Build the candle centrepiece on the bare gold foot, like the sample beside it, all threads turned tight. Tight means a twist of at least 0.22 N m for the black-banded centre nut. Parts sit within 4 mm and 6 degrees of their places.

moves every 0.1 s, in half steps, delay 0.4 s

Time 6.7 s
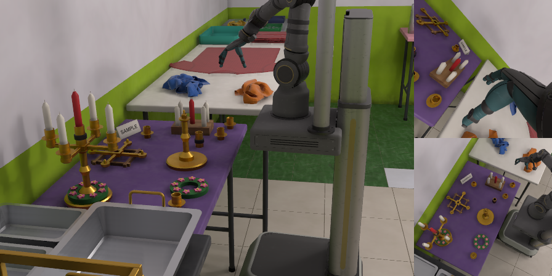C521 R522618765500600500403500526081t513490603i518589604m503590605e577543695

hold
R500506502
R500518502e500518500
R498536500e500536500
R498552500e500550500
R498560500e497550503
R500556502e498548501
R500550502e500548500
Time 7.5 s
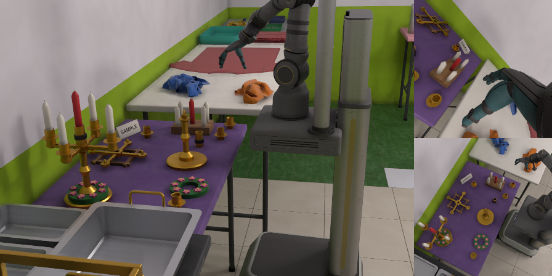C521 R522620766500600500404500526081t513490603i518589604m503590605e577543695

R500540502e502548499
R498528500e505542495
hold
hold
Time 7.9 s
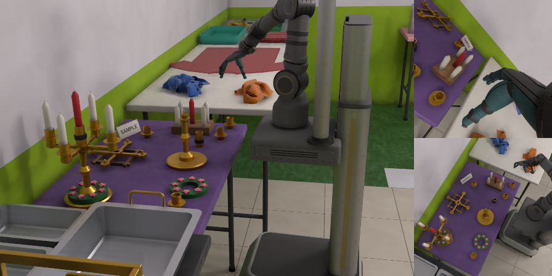C521 R522631765500600500404500526081t513490603i518589604m503590605e577553695

R500500502
hold
hold
hold
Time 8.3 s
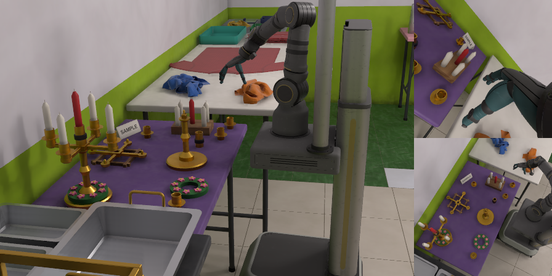C521 R522635765500600500404500526081t513490603i518589604m503590605e577560695

hold
Ri498500500m500490501
Ri497500500m500463490
Ri496500500m501450470
Rm502461461
Ri498500500m502481469
hold
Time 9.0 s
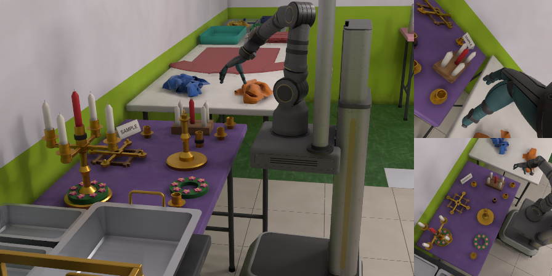C521 R522635765500600500403500526081t513490603i517589604m503588606e577560695

Rm500498494
Rm500500496
R495494495t500505501i500496501
R488480483498496500500t500510501i500490501
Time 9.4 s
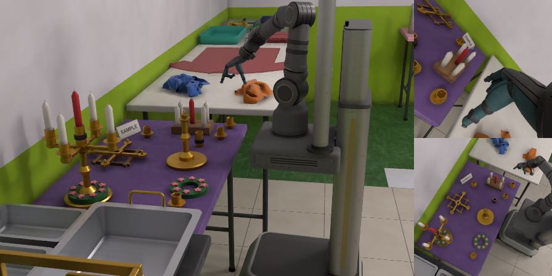C521 R522635765500600500404500526061t513490603i514589604m505538570e577560695

R473468458496492501500t500512501i500490501
R454462429493488502500t500513500i500488500
R437464404491484504500t500512500i500487500
R428464390491482504500t500512500i500488500
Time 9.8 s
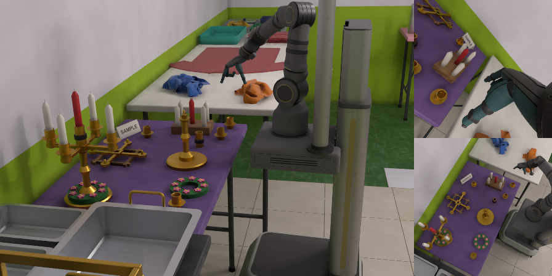C521 R522635765500600500404500526059t513490603i513588604m505537563e577560695

R425462385489480503500t500509500i500491500m500500499
R423460384489480503500t500501500i500499500m500500499
R423460384489480503500t500501500i500498500
R424462382489480503500t501514498i501484497m500500499
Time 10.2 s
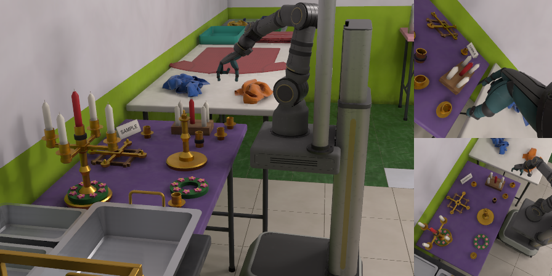C521 R514629754499600497402499520037t513505604i513573605m505537563e583561690

R424462382488480505500t500501500i500499500m500500501
R424460382488478505500t499499500i499503500m500500501
R423460384488480505500t499494500i499508501
R423462384489480503500t500497500
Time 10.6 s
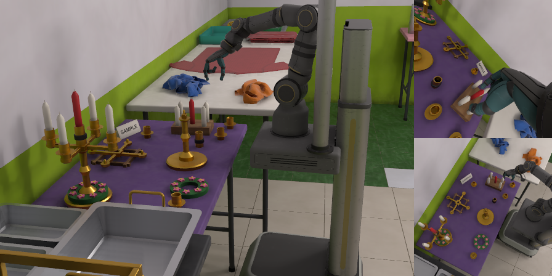C521 R500622732498600490400499507027t513512605i513566605m505537562e586562688

R424466382489480503500t500499500
R429474378486478505500
R438488374486476505500
R451508371486476507500
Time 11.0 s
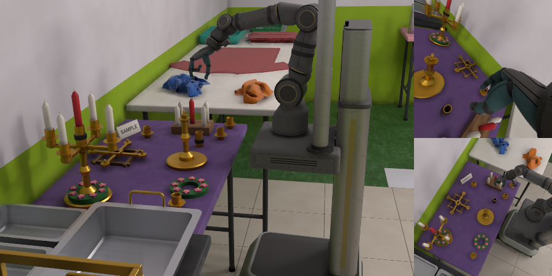C521 R486614709497599484400496494023t513514604i513564605m505537562e584561689

R468532371486476507500
R487556375486476507500
R505578386486476505500
R521594398488476505500
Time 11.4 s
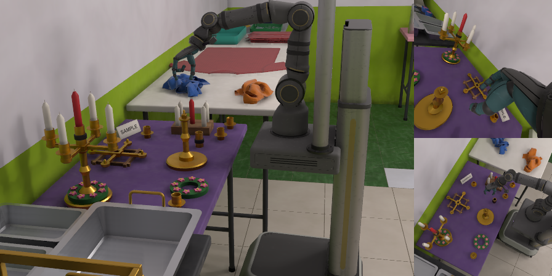C521 R474609686498597476402493481025t512513604i513565605m505537563e576560691

R533604407489478503500
R538608413489480503500
R539608415489480503500
R539608415489480503500
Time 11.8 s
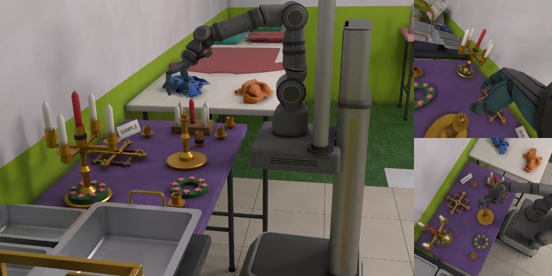C521 R470618662499595468407488466025t512513604i513565605m505537563e570560692

R541608415489480503500
R539606415489482503500
R536602422491484504500
R527596439493486504500
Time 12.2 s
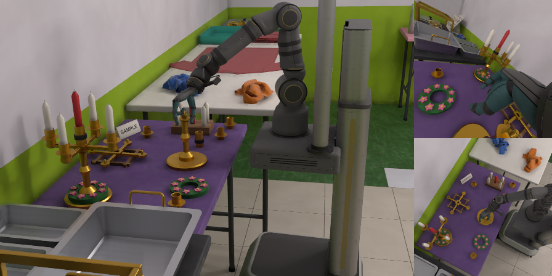C521 R477638644502592461412483455025t512513604i513565605m505537563e563560691

R518584459495490505500
R509566480
R504546493498498501500
R500524498
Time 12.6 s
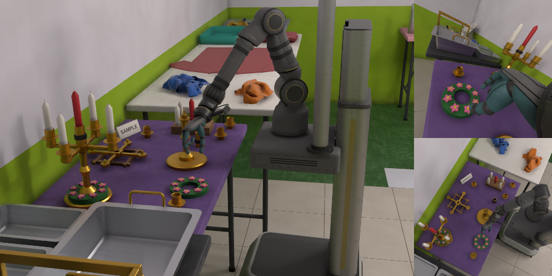C521 R485658628506590456419479446025t512513604i513565605m505537563e548564688

hold
R500500502
hold
hold
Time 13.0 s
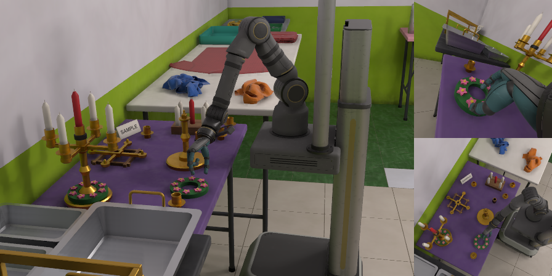C521 R487671622506589454422476442025t512513604i513565605m505537563e536570684

hold
hold
hold
hold
R500496502
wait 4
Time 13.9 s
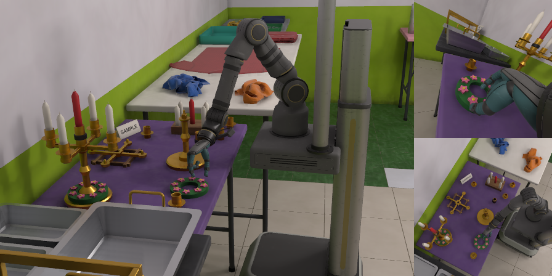C521 R487673622506589454422476442025t512513604i513565605m505537563e535571683

R502502500
R506506501
R506510501500498500500
R504510501
R502510500
R500510500
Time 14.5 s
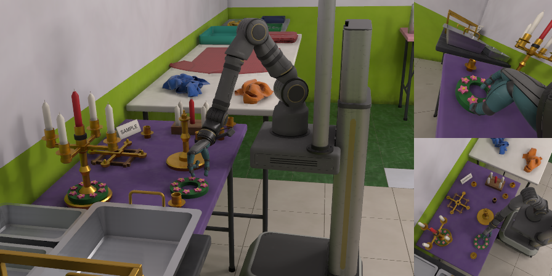C521 R487672622506589454422476442025t512513604i513565605m505537563e535571683

R500512502
R500512502
R500512502
R500512500
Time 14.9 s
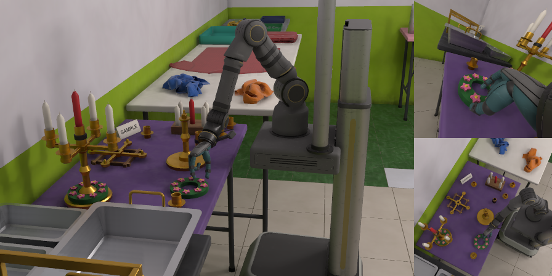C521 R488675622507589454423476442025t512513604i513565605m505537563e534572683

R500512502
R500510502
R500498502
R500498500
